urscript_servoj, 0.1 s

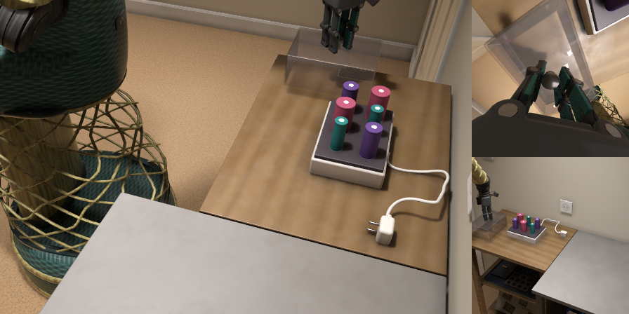R joints 150 -9 16 101 -1 -48 -110, 717 -8 125, 0 0 -100, -78 -62 0, 26. Torso joints 476. Camera 685 -1052 700, -13 72 -68, 98 20 2
servoj([2.6218, -0.1603, 0.2789, 1.7619, -0.0088, -0.8354, -1.9183])
rq_move(195)
set_torso([0.476])

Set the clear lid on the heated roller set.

servoj([2.6646, -0.1180, 0.2943, 1.7303, -0.0441, -0.9195, -1.9642])
rq_move(217)
